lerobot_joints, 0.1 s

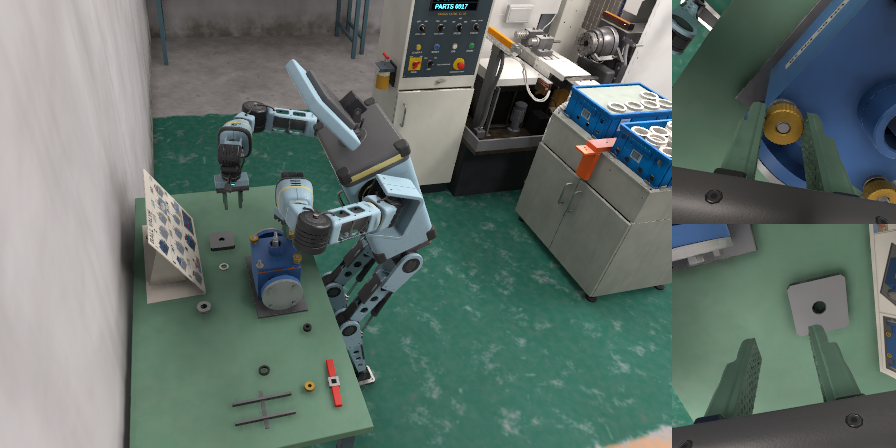R joints 122 19 -89 90 -83 93 -18, 504 -46 209, -1 0 -100, 100 -1 -1, 38. L joints 131 34 -100 134 99 -80 36, 329 106 182, 1 0 -100, 88 47 0, 29. Torso joints 426. Base. Camera 649 1459 1357, -26 -73 -63, -96 28 8
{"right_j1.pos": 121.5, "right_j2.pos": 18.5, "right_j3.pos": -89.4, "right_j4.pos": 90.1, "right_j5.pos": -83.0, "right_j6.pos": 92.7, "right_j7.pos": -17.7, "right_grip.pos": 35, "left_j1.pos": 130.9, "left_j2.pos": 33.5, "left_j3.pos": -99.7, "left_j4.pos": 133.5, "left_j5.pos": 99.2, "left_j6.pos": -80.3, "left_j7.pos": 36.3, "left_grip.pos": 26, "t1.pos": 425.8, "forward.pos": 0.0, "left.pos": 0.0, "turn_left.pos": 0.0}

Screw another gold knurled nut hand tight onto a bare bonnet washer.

{"right_j1.pos": 121.6, "right_j2.pos": 18.7, "right_j3.pos": -90.2, "right_j4.pos": 90.2, "right_j5.pos": -82.7, "right_j6.pos": 91.9, "right_j7.pos": -17.9, "right_grip.pos": 35, "left_j1.pos": 128.3, "left_j2.pos": 33.4, "left_j3.pos": -98.4, "left_j4.pos": 133.4, "left_j5.pos": 98.0, "left_j6.pos": -81.3, "left_j7.pos": 9.2, "left_grip.pos": 20, "t1.pos": 429.0, "forward.pos": 0.0, "left.pos": -0.1, "turn_left.pos": 0.0}
